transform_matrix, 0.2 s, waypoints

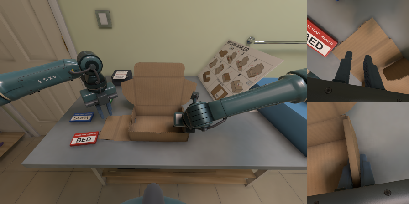R 477 -131 21, 60 -2 -80, -2 -100 1, 9. L 470 193 81, -1 1 -100, 59 -81 -1, 22. Base. Head 0 38. Camera 114 0 415, 79 0 -61, 0 -100 0
right matrix: 0.797 -0.018 0.604 0.477 -0.007 -1.000 -0.021 -0.131 0.604 0.012 -0.797 0.021; gripper: 0.009
left matrix: 0.808 0.589 -0.006 0.470 0.589 -0.808 0.007 0.193 0.000 -0.009 -1.000 0.081; gripper: 0.022
base: 0.000 0.000 0.000
head: 0.000 0.658

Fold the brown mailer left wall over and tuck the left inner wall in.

right matrix: 0.788 -0.021 0.615 0.478 -0.005 -1.000 -0.028 -0.132 0.615 0.019 -0.788 0.012; gripper: 0.008
left matrix: 0.808 0.590 -0.008 0.471 0.590 -0.808 0.007 0.193 -0.002 -0.010 -1.000 0.081; gripper: 0.019
